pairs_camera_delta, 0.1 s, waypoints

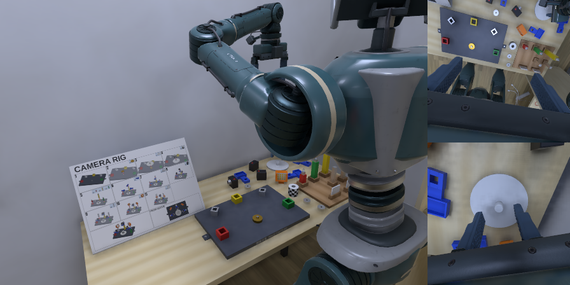R 321 68 1300, 6 91 40, -78 -21 59, 48. L 194 -218 908, 6 91 40, 87 -24 43, 110. Base. Camera 662, -6 -91 -40

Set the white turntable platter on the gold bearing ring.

R: position x=+0 y=+3 z=+4 rotation rx=+0.4 ry=-0.1 rz=+0.0 | L: position x=+0 y=+0 z=-1 | base forward=+0 left=+0 turn_left=+0.0
